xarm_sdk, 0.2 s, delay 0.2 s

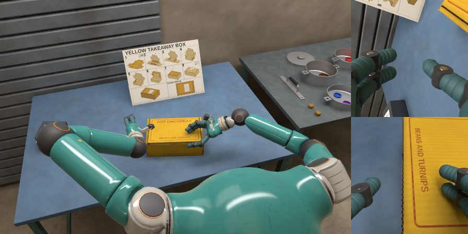R 524 3 114, 20 84 -50, 98 -21 3, 68, tips 0 -42 145, 12 41 147, -12 45 147. L 593 235 183, 92 0 -38, -37 -27 -89, 29, tips 0 24 146, 12 -22 147, -12 -23 147. Base. Camera -307 228 1029, 72 -14 -68, -22 -98 -3
right.set_servo_cartesian([523.5, 2.9, 113.6, 176.0, -59.8, 81.4])
right.set_gripper_position(460)
right.move_thumb(0.0, -42.3, 145.4)
right.move_index(11.5, 41.1, 146.5)
right.move_middle(-11.5, 44.9, 146.7)
left.set_servo_cartesian([593.5, 235.5, 183.1, -113.3, -14.3, -84.1])
left.set_gripper_position(196)
left.move_thumb(0.0, 23.6, 145.8)
left.move_index(11.5, -22.5, 146.8)
left.move_middle(-11.5, -22.6, 146.7)
base.move(0.0, 0.0, 0.0)

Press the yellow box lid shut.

right.set_servo_cartesian([523.1, 3.4, 101.0, 180.5, -60.0, 77.5])
right.set_gripper_position(429)
right.move_thumb(0.0, -42.5, 145.4)
right.move_index(11.5, 41.7, 146.2)
right.move_middle(-11.5, 36.0, 146.6)
left.set_servo_cartesian([537.2, 238.3, 175.7, -101.7, -1.4, -94.7])
left.set_gripper_position(195)
left.move_thumb(0.0, 23.3, 145.7)
left.move_index(11.5, -23.0, 146.8)
left.move_middle(-11.5, -22.7, 146.6)
base.move(-0.1, 0.0, 0.0)
